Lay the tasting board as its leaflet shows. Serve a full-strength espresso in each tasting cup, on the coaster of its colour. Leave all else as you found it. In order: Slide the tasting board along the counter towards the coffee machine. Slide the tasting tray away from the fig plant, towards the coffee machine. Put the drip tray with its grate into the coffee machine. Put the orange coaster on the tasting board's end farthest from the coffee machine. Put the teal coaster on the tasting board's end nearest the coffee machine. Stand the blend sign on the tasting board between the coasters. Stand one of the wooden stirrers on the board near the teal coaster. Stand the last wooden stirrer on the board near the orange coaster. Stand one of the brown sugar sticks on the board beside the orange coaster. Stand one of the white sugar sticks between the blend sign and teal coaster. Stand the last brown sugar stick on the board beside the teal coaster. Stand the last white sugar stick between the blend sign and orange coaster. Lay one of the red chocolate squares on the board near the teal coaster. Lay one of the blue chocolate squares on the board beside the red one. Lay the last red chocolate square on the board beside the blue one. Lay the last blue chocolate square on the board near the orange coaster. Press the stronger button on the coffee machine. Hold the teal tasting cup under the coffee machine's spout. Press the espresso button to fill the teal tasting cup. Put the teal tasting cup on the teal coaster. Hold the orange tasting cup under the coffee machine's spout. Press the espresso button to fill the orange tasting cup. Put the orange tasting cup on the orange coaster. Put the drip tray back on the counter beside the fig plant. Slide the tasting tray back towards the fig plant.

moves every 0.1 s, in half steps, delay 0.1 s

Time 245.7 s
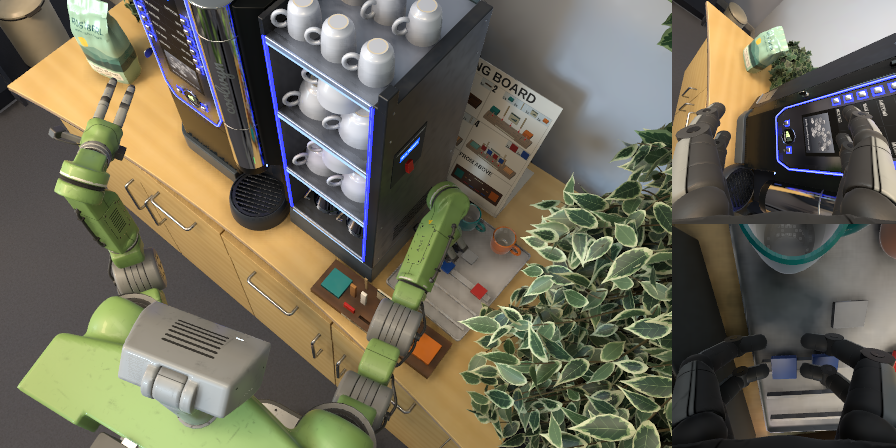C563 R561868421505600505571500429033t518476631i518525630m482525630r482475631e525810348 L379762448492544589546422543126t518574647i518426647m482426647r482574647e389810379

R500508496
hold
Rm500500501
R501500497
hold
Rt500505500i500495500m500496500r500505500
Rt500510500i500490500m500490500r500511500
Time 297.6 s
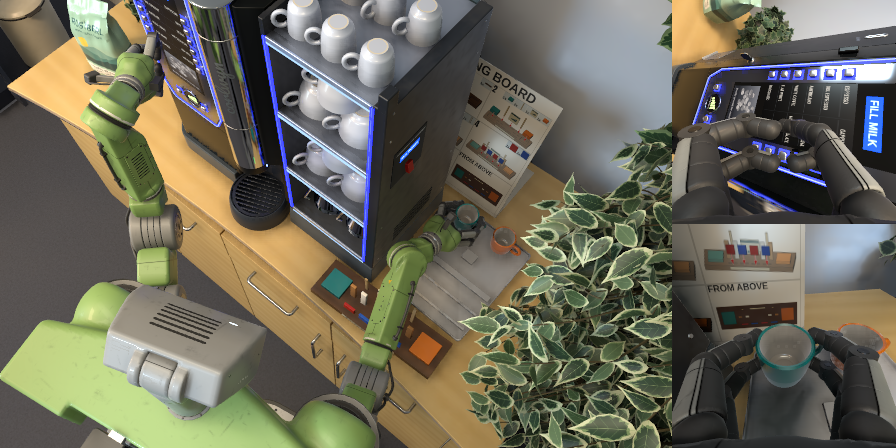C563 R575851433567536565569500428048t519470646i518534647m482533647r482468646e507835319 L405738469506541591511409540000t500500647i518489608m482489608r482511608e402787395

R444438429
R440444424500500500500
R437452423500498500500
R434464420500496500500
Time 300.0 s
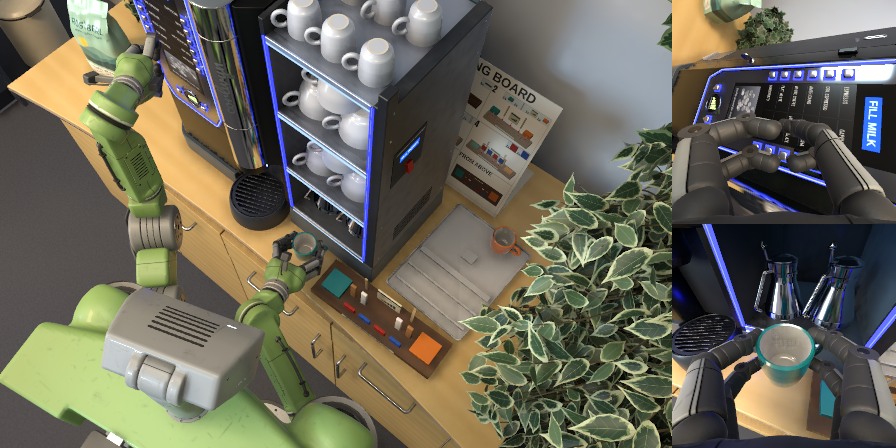C563 R469839414534536587593500464047t519471646i518534647m482533647r482468646e487841295 L404738468506541591511409540000t500500647i518489608m482489608r482511608e402787395

R418508565500490500500
R420508564
R419508563501496502500
R421508562t499515496i500475493r500526493
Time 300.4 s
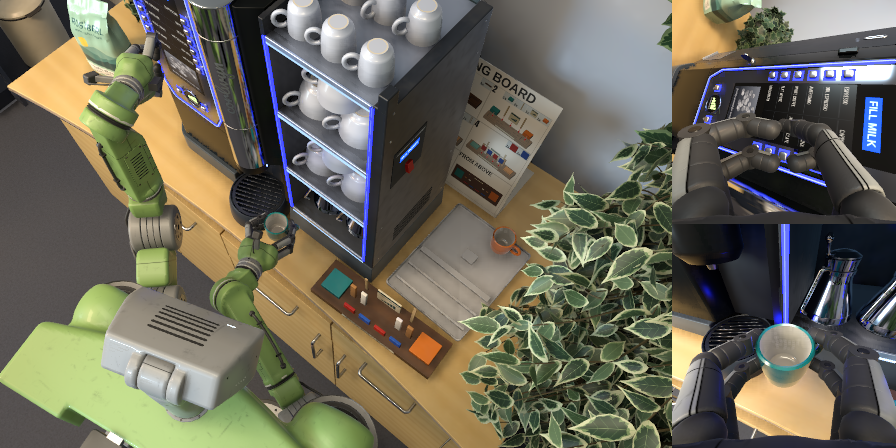C563 R454841427531536588594500467047t519471646i518534647m482533647r482468646e476837309 L404738468506541591511409540000t500500647i518489608m482489608r482511608e402787395

R424508565
R437508566
R453508569
R480508565
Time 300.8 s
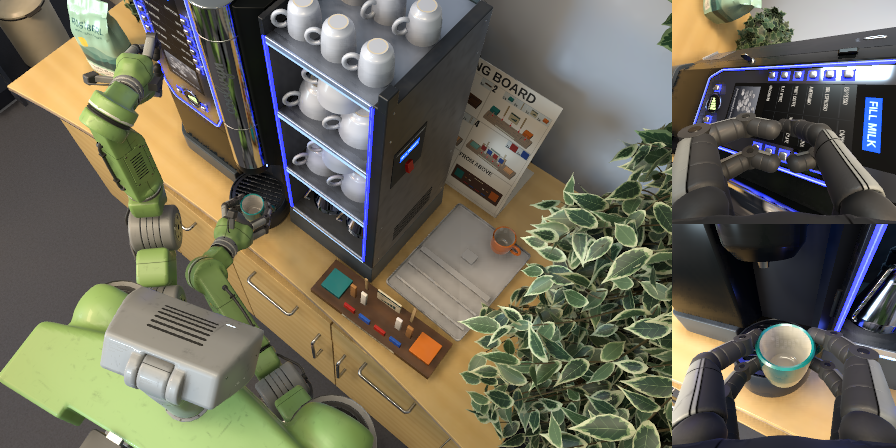C563 R440843442531536588594500467047t518470646i518534647m482533647r482468646e465828323 L404738468506541591511409540000t500500647i518489608m482489608r482511608e402787395

R502506561
R513506553
R514504542
R512506526
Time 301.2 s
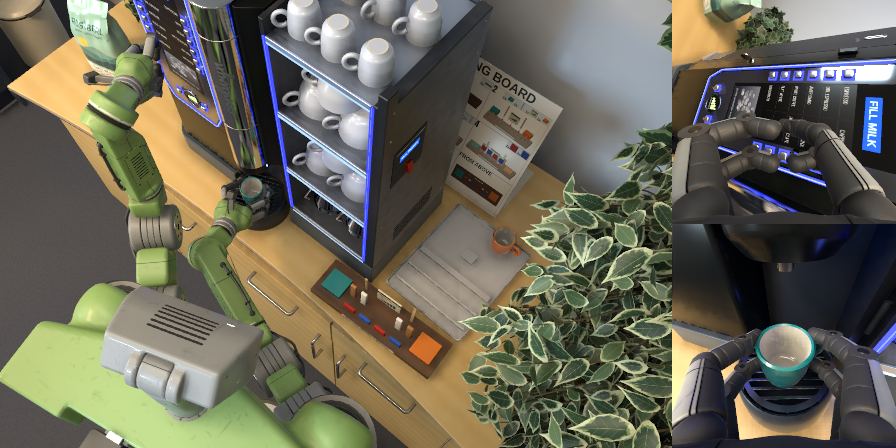C563 R442845454531536588594500467047t518470646i518534646m482533647r482468646e463821332 L405738468506541591511409540000t500500647i518489608m482489608r482511608e402787395

R506510511
R503506501500498500500
hold
R501502497
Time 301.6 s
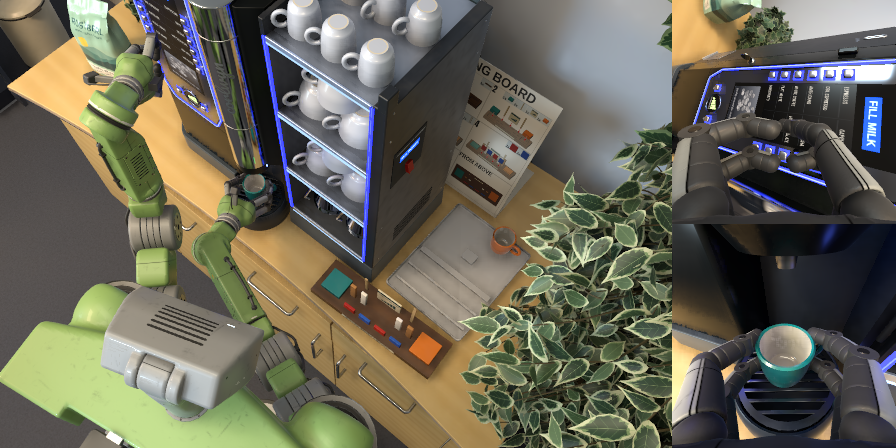C563 R442846455530536588595500468047t518471646i518534646m482533647r482468646e464821334 L404738468506541591511409540000t500500647i518489608m482489608r482511608e402787395

hold
L500496500
L488488509504498500500
L474476521508496499500
L461462534511494500500
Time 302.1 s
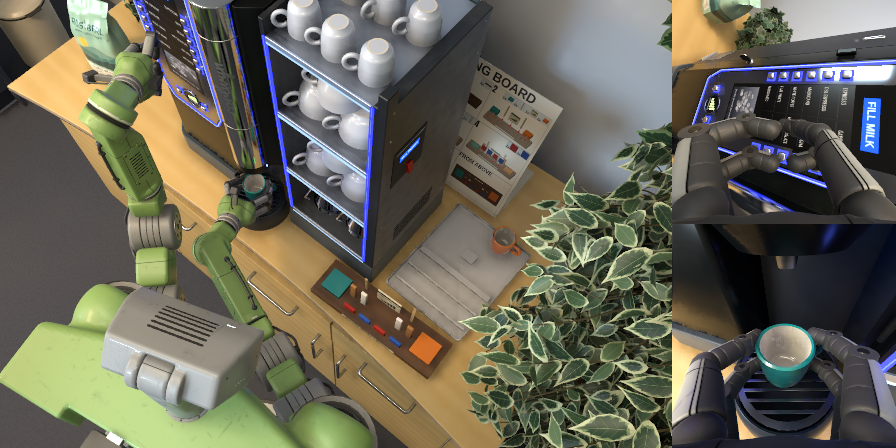C563 R442846455530536588595500468047t518470646i518534647m482533647r482468646e464821334 L402735471505538592511408538000t500500647i518489608m482489608r482511608e401786396

L452456544513492500500
L445450548517492500500
L447448552517492500500
L467456555515494501500
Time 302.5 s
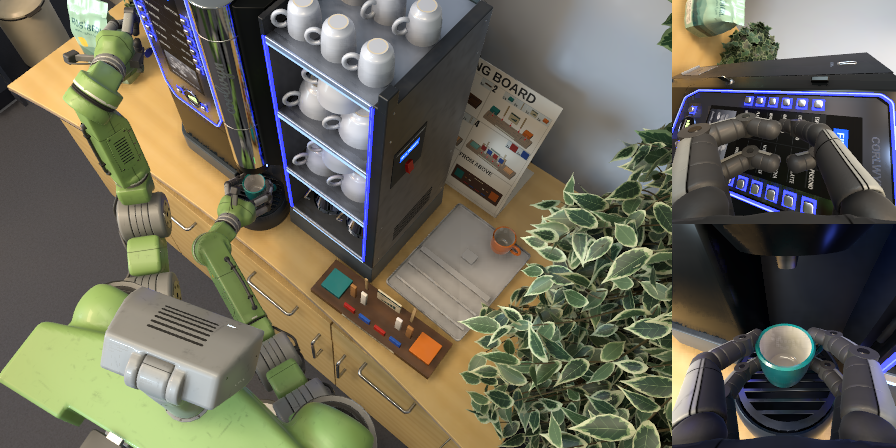C563 R442846455530536588595500468047t518471646i518534647m482533647r482468646e464821334 L392727481500530595509405530000t500500647i518489608m482489608r482511608e395781401

L492470552513494500500
L514484544
L526494535
L524498523
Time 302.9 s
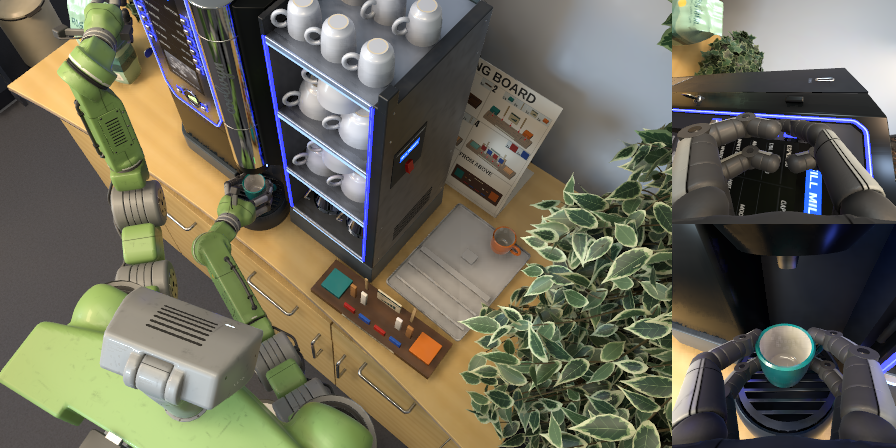C563 R442846455530536588595500468047t518471646i518534647m482533647r482468646e464821334 L391722492497525597508403525000t500500647i518489608m482489608r482511608e397777404

L518498515
L512498510
L511498507
L510500505
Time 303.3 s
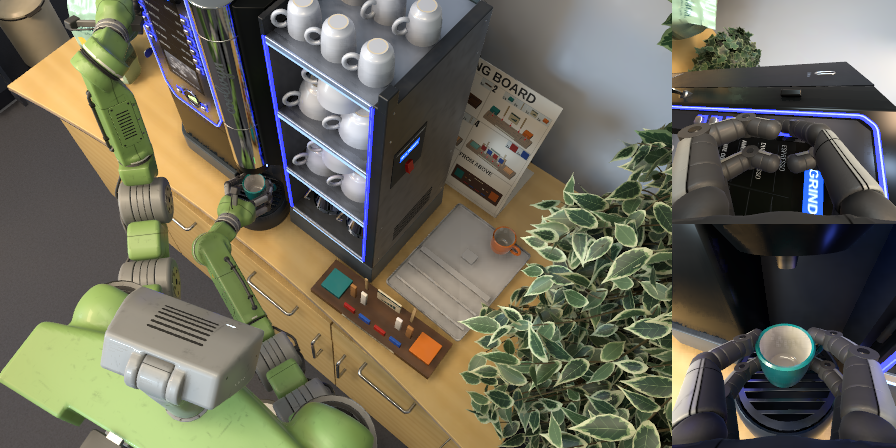C563 R442846455530536588595500468047t518471646i518534646m482533647r482468646e464821334 L393721495497524597508403524000t501497645i518489608m482489608r482511608e399777405

L507500502t500504502
L502500495t499506503
L496500489
Rt500514497m499473491 L493498486t499506503
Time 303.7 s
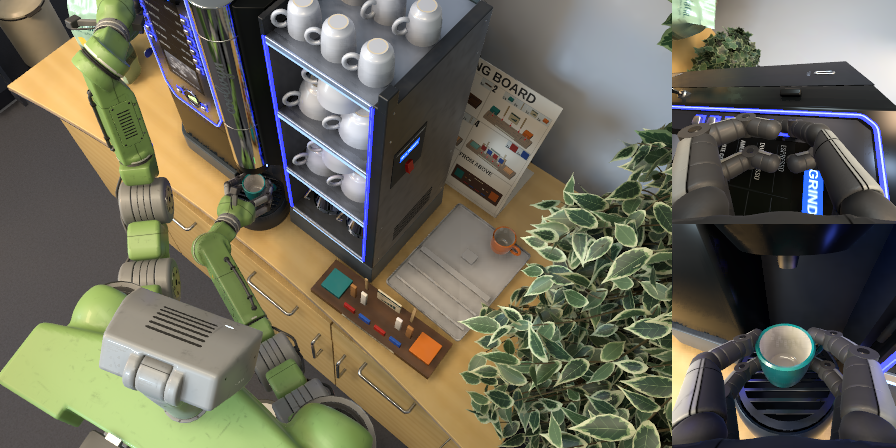C563 R442846455530536588595500468047t518471646i518534647m482533647r482468646e464821334 L393722495497524597508403524000t501498646i518489608m482489608r482511608e399777405

L491496482t499506502
L488500474
L491506465498502501500t500500499
L505516457494504500500t501497499
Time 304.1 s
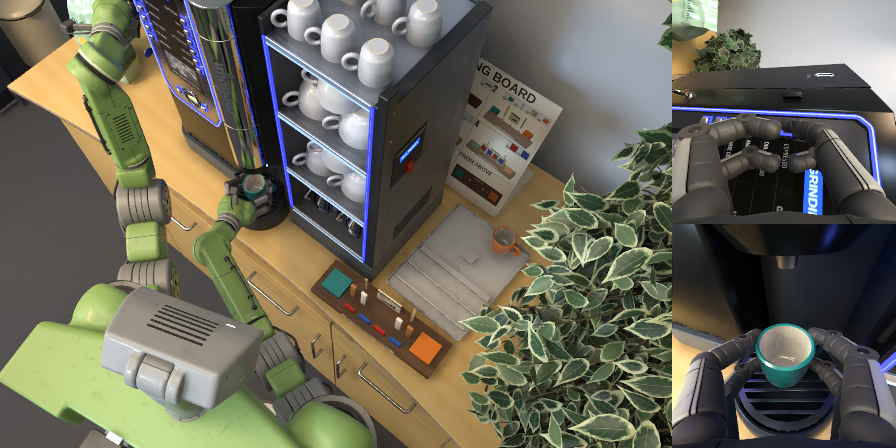C563 R442846455530536588595500468047t518470646i518533647m482533646r482468646e464821334 L391722491497524597508403524000t500504648i518489608m482489608r482511608e397779404

L523526453489504500500
L537536445487506500500
L545542438485508501500
L543542439485508499500
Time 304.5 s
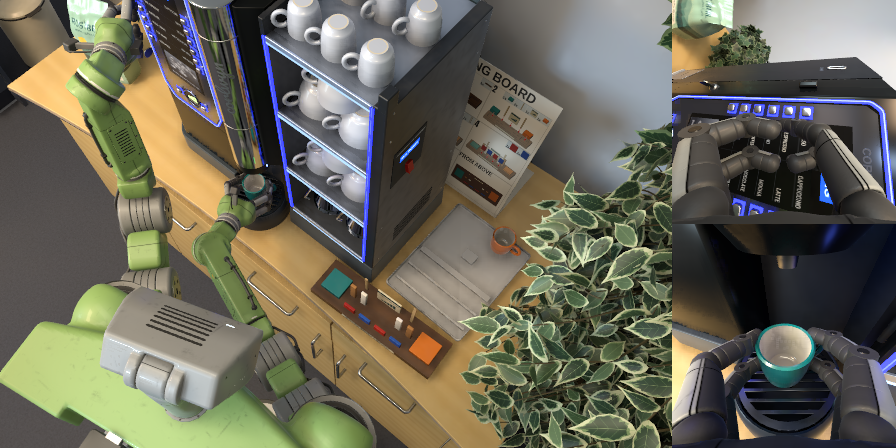C563 R442846455530536588595500468047t518470646i518533647m482533646r482468646e464821334 L396729481501531595509405531000t500501647i518489608m482489608r482511608e399784400

L539538445485506499500
L533530456487504500500
L524522467492504501500
L514512480494504500500
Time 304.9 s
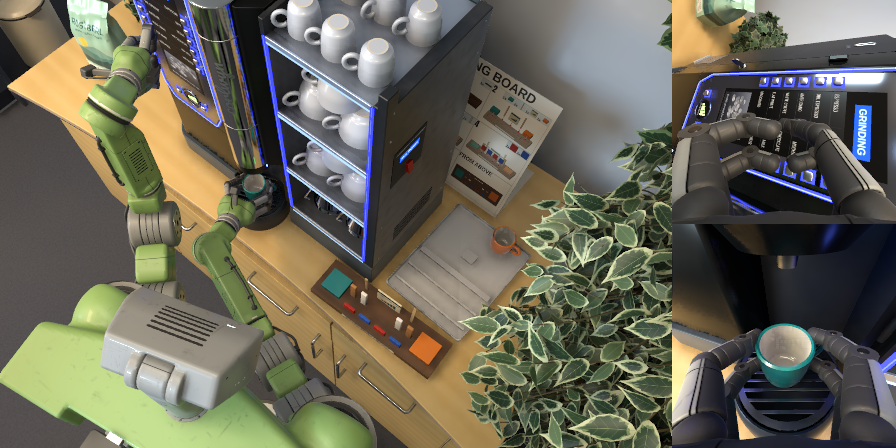C563 R442846455530536588595500468047t518470646i518533646m482533646r482468646e464821334 L404737470504539592511408538000t501500647i518489608m482489608r482511608e403788395

hold
hold
L501498497
hold
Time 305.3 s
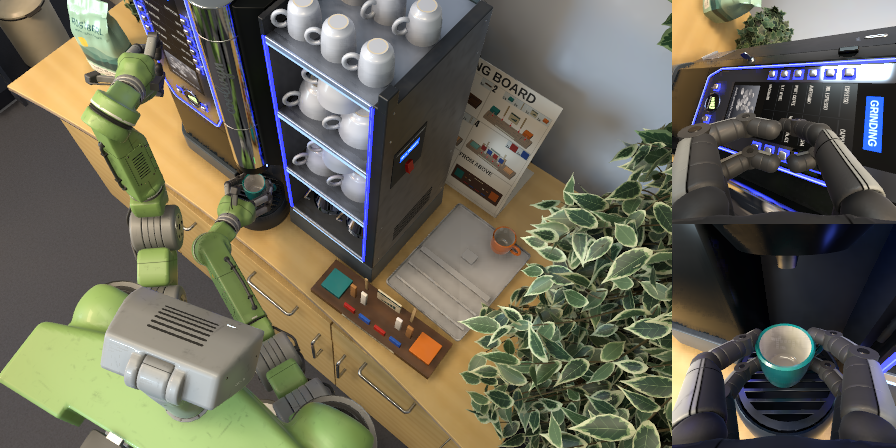C563 R442846455530536588595500468047t518470646i518533647m482533646r482468646e464821334 L405738469506541591511409540000t501500647i518489608m482489608r482511608e403787395

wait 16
Ri499475493m499473491r499526493
hold
hold
hold
hold
Ri499475493m499473491r499526493
Ri499475493m499473491r499526493
Ri499475493m499473491r499526493
Ri499475493m499473492r499526493
Ri499475493m499473492r499526493
Ri499475492m499473491r499526492
Rt500514497i499475493m499473491r499526493
Ri499475493m499473491r499526493
Ri499475493m499473491r499525493
Ri499475493m499473492r499526493
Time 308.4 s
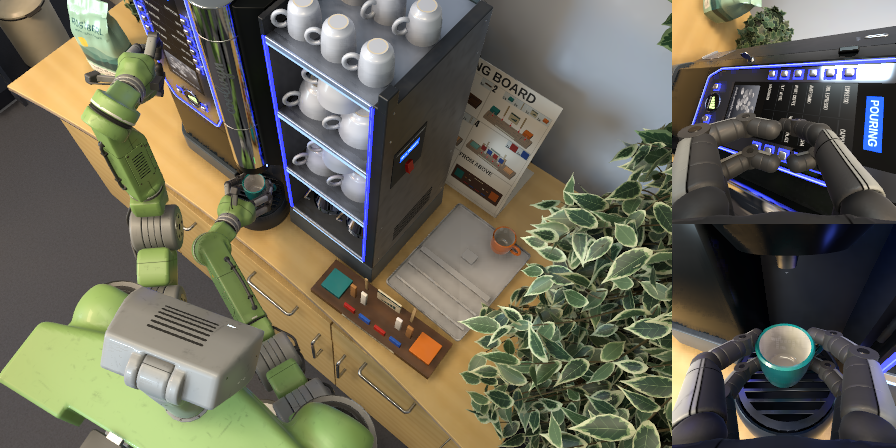C563 R442846455530536588595500468047t519470646i518533646m482532646r482468646e464821334 L405738469506541591511409540000t501500647i518489608m482489608r482511608e403787395

Ri499475493m499473492r499526493
Ri499475492m499473491r499526492
Ri499475492m499473491r499526492
Ri499475493m499473492r499526493
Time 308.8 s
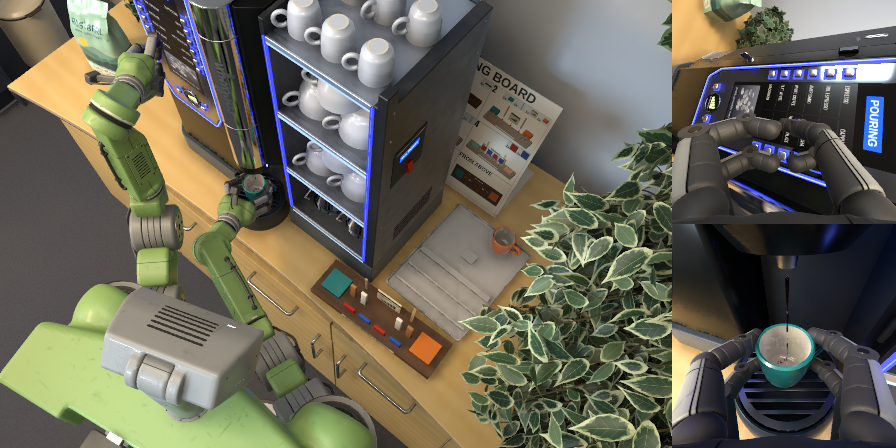C563 R442846455530536588595500468047t519470646i518533646m482532646r482468646e464821334 L405738469506541591511409540000t501500647i518489608m482489608r482511608e403787395

Ri499476493m499473491r499526493
Ri499476493m499473492r499526493
Ri499476493m499473492r499526493
Ri499476493m499473492r499526493
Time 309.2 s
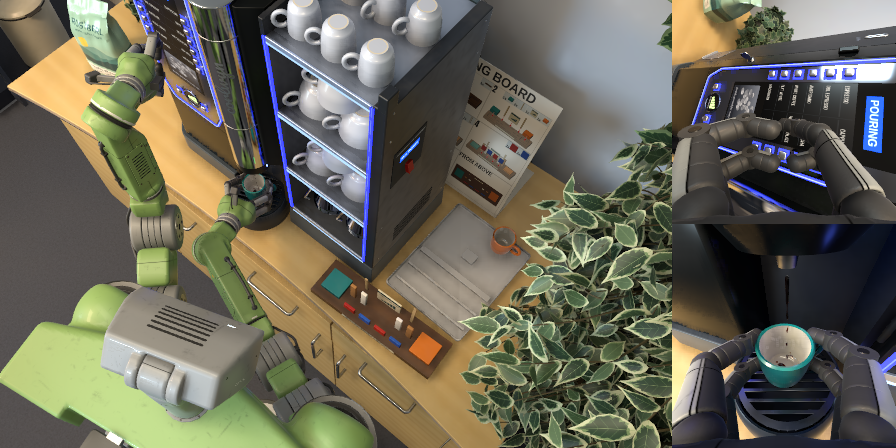C563 R442846455530536588595500468047t519470646i518533646m482532646r482468646e464821334 L405738469506541591511409540000t501500647i518489608m482489608r482511608e403787395

Ri499476493m499473492r499526493
Ri499476493m499473492r499526493
Ri499476492m499473491r499526492
Ri499476492m499473491r499526492
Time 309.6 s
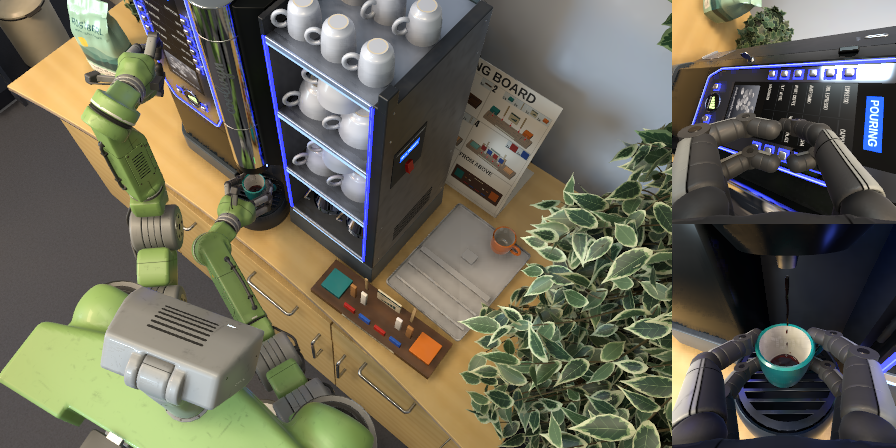C563 R442846455530536588595500468047t519470646i518533646m482532646r482468646e464821334 L405738469506541591511409540000t501500647i518489608m482489608r482511608e403787395

Ri499476493m499473492r499526493
Ri499476493m499473491r499526493
Ri499476493m499473491r499526493
Ri498476493m499473491r498526493
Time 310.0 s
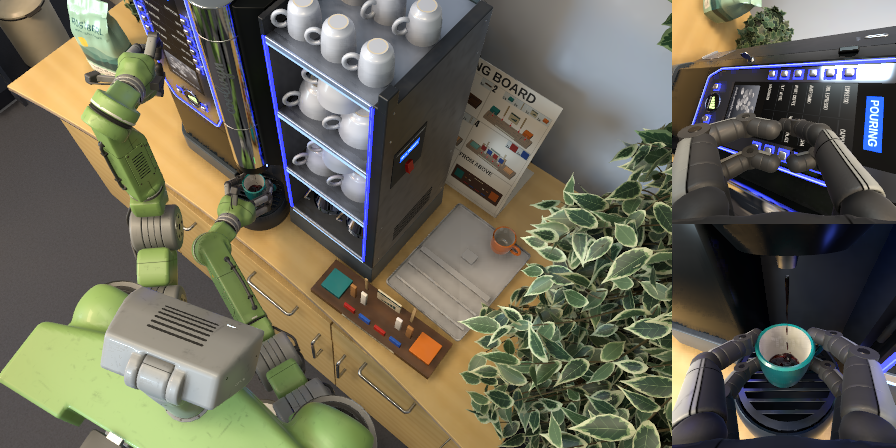C563 R442846455530536588595500468047t519470646i518533646m482532646r482468646e464821334 L405738469506541591511409540000t501500647i518489608m482489608r482511608e403787395

Ri498476493m499473492r498526493
Ri498476493m499473492r498526493
Ri498476493m498473491r498526492
Ri498476493m498473491r498526492
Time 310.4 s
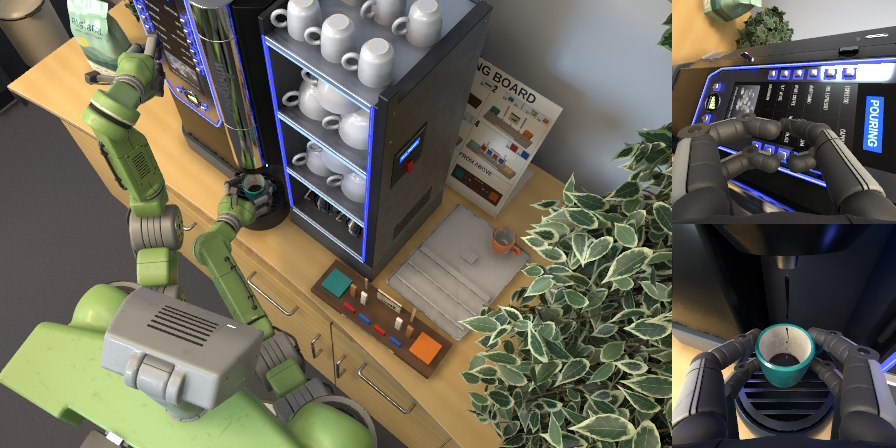C563 R442846455530536588595500468047t519470646i518533646m482532646r482468646e464821334 L405738469506541591511409540000t501500647i518489608m482489608r482511608e403787395

Ri498476493m498473491r498526492
Ri498476493m498473491r498526493
Ri498476493m498473491r498526493
Ri498476493m498473491r498526492
